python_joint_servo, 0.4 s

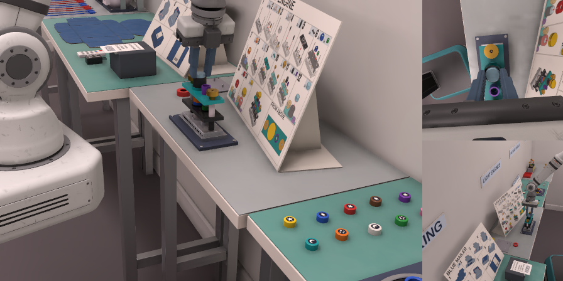R joints 2 15 126 21 38 86, 472 33 138, 5 22 -97, 97 -26 0, 23. Torso joints 471. Base. Camera -191 -827 481, 57 70 -42, 78 -62 2
arm.servo_j([0.042, 0.255, 2.205, 0.373, 0.670, 1.495])
arm.gripper.move(0.023)
torso.move(0.471)
base.move(0.000, 0.000, 0.000)

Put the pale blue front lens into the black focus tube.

arm.servo_j([0.042, 0.254, 2.204, 0.371, 0.672, 1.497])
arm.gripper.move(0.038)
